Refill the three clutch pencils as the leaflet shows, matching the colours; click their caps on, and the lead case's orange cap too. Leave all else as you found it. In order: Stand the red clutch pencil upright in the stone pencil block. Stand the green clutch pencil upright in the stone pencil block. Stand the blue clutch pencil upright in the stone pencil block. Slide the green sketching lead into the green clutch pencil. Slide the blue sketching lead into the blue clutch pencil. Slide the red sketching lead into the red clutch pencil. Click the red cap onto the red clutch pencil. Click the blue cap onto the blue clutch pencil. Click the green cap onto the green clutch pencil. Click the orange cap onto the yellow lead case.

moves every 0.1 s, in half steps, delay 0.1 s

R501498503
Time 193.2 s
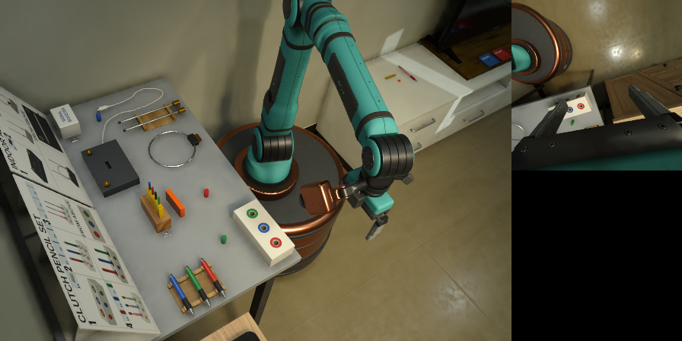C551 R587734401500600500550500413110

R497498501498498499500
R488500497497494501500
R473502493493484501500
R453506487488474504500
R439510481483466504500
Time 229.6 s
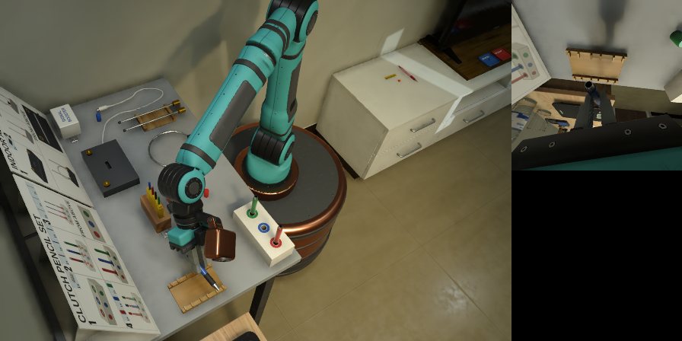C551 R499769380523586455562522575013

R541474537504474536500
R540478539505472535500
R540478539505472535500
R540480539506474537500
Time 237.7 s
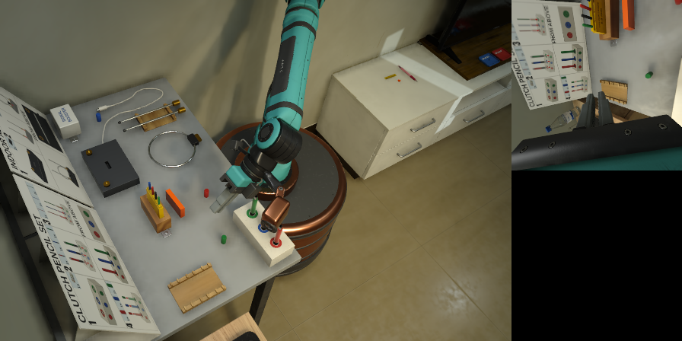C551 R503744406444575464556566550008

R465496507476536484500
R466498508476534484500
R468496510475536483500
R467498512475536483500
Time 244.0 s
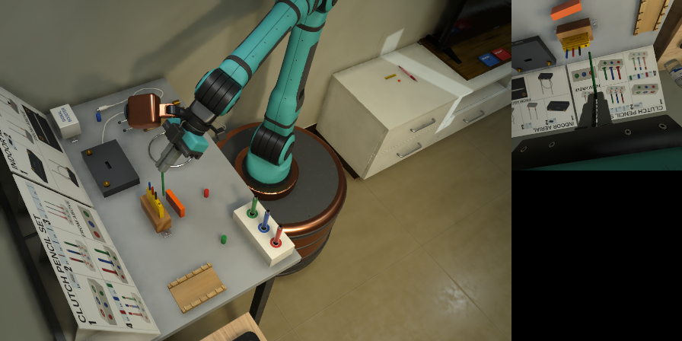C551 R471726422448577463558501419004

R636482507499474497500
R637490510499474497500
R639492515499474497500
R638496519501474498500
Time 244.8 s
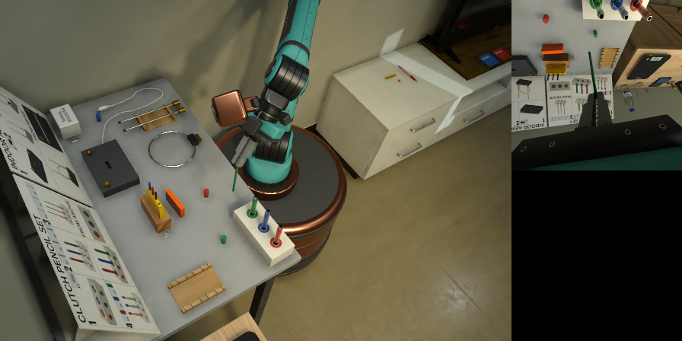C551 R517721425461577450580501440004

R561526515
R531528509499492497500
R512520503
hold
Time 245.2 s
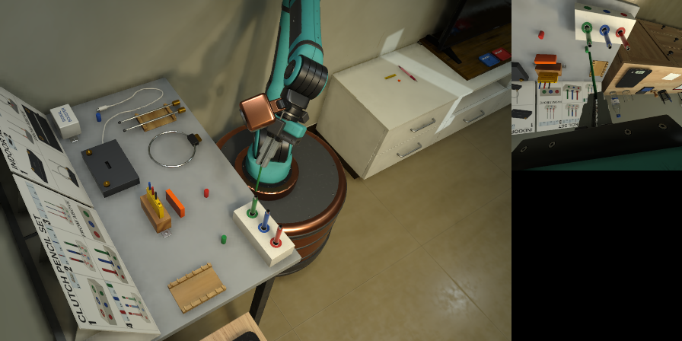C551 R530725428466577446585501447004

R502502501500500500500
hold
hold
R502498501
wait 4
R503498499
hold
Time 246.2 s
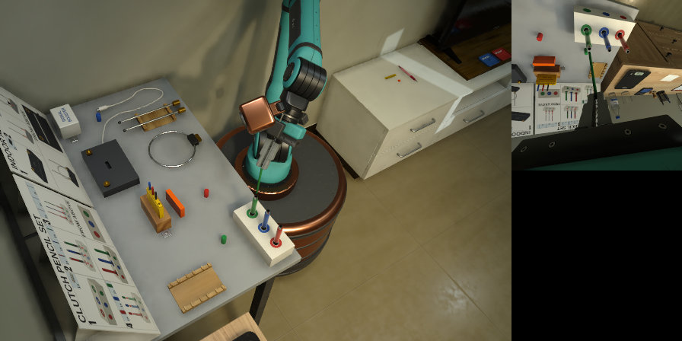C551 R530727428467577446585500447004

R503500499
hold
hold
hold
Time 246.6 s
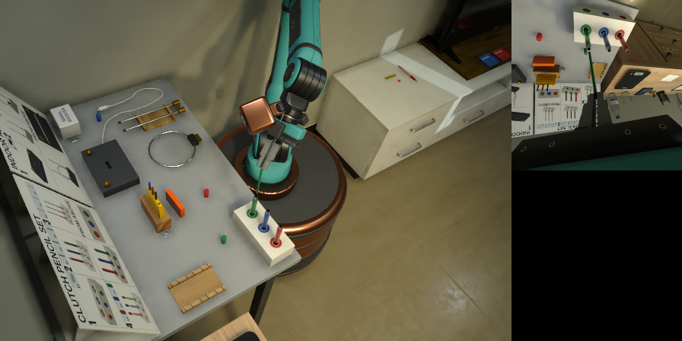C551 R530727428467577446585500447004

R503504499
R503510499
R503516499502500501500
R503518499
R502516501
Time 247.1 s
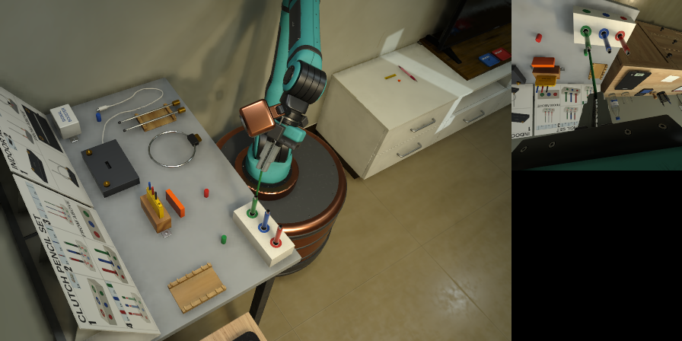C551 R530729428466577446585500447004

R502514501
hold
hold
hold
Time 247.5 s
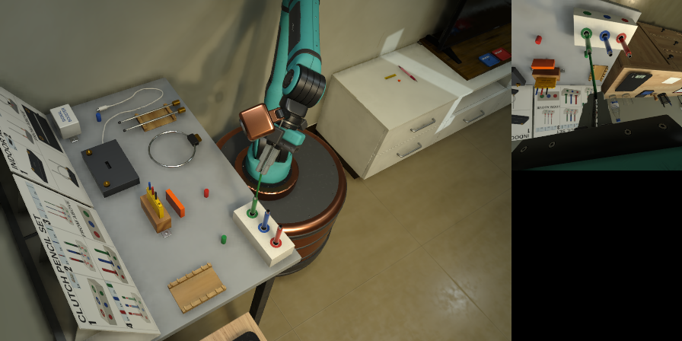C551 R530731428466578447585501447004

hold
R502510501
R502524501
R502542501
R502554501
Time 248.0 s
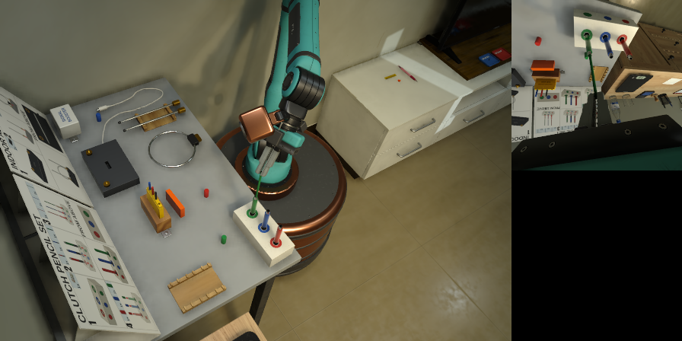C551 R530734428466578447585501447004

R502568501
R502576501
R502578501
R502572501
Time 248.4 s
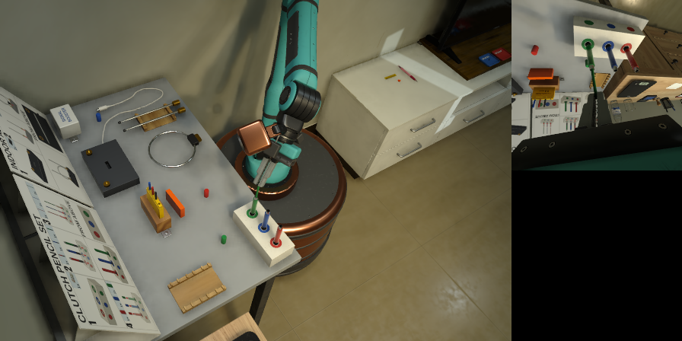C551 R530746427466578447585501447004

R502558501
R502540501
R502522501
hold
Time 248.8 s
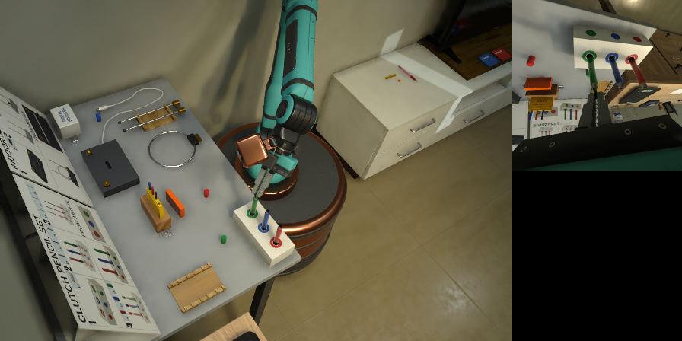C551 R530755427466578447585501447004

hold
hold
R501498503500500500510
hold
hold
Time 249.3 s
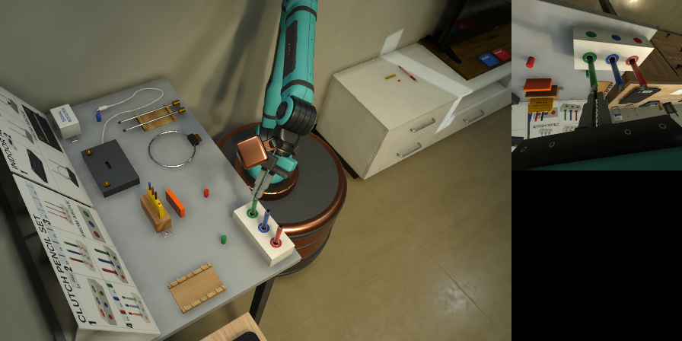C551 R530756427466578447585501447010

hold
hold
hold
R500496500
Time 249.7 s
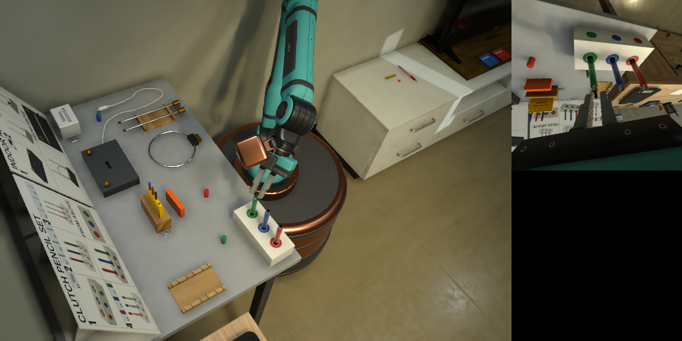C551 R530756428466578447585501447014

R498486499
R492472499500502500500
R461462499500508500500
R427462498500514500500
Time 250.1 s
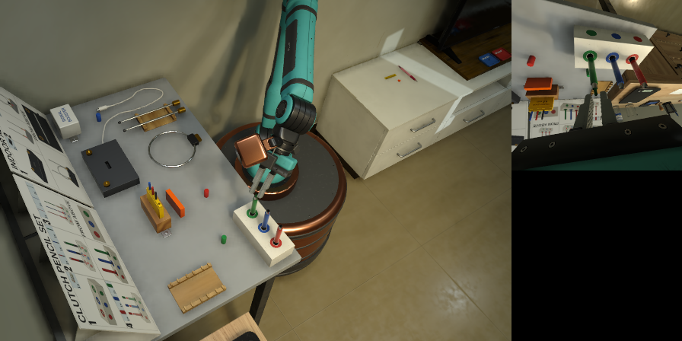C551 R529754427466578447585501447014

R392472498498520499500
R373482499497524501500
R363488506499526502500
R360494509499526502495
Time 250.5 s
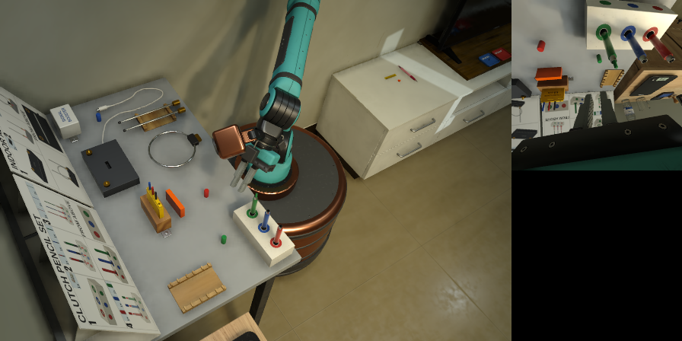C551 R514749427462578450579499439014

R359496515499526502500
R360498519499526502500
R362502525501526503500
R363506527499524502500
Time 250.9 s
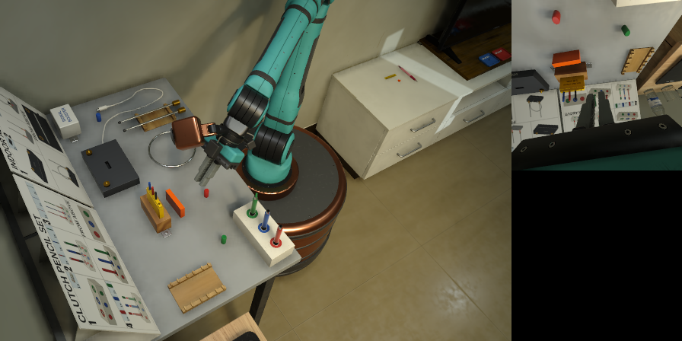C551 R490749430455578456569499428008

R374514527499522502500
R387520526499520502500
R420526516501514503500
R449526507501510503500
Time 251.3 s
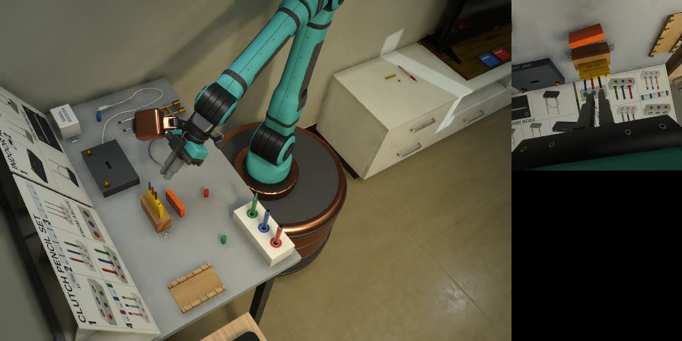C551 R467751434450578462559499420008

R478518502
R491508501
R500500500499500502500
hold
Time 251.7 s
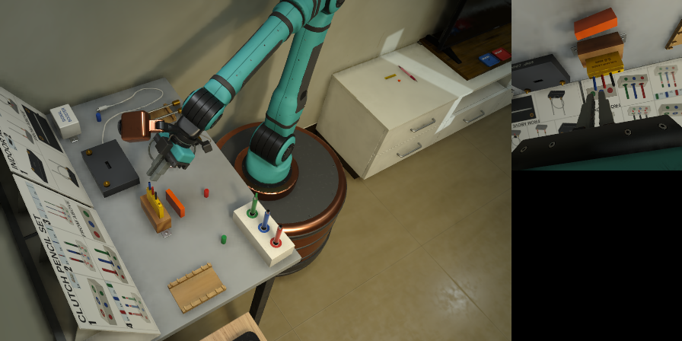C551 R461755435448577464556500417008

R502498501
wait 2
R498504499
R496510498500498500500
R493518495
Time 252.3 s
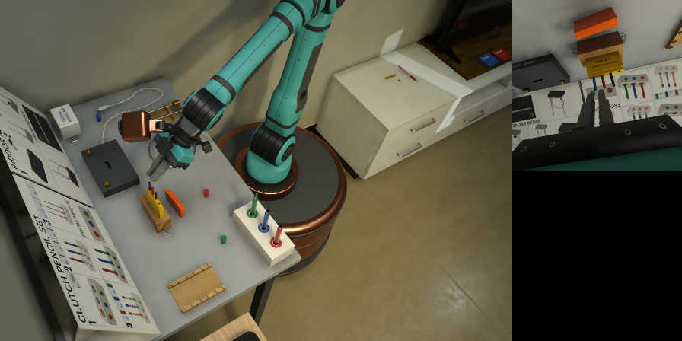C551 R461755435447577464556500417008

R492522494
R490522494
R492520494
hold
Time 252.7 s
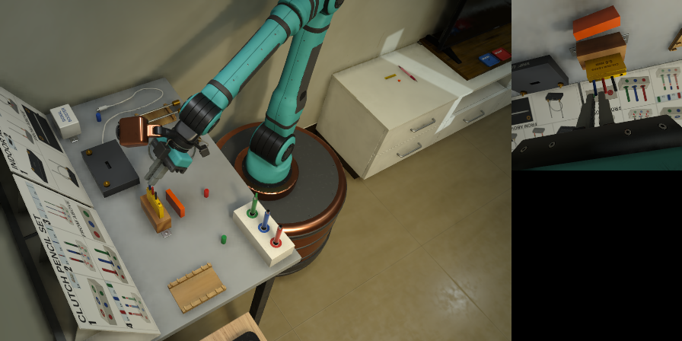C551 R459759434448577464557500418008

hold
hold
hold
R500498500
hold
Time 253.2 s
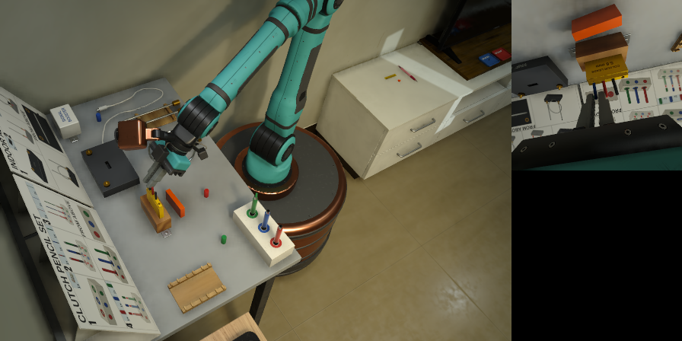C551 R458760433448577464557500418008

hold
R499498502
hold
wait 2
R502498501500500500492
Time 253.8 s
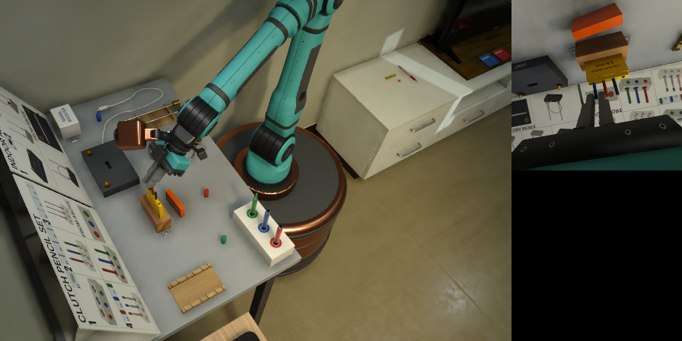C551 R458761433448577464557500418008

hold
hold
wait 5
R503496503
hold
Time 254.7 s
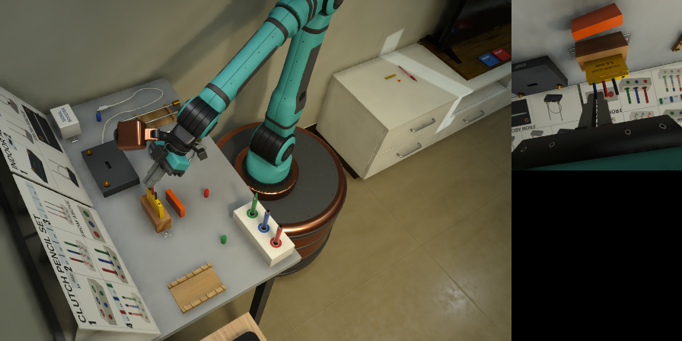C551 R458761433448577464557500418004

hold
hold
hold
R502482501
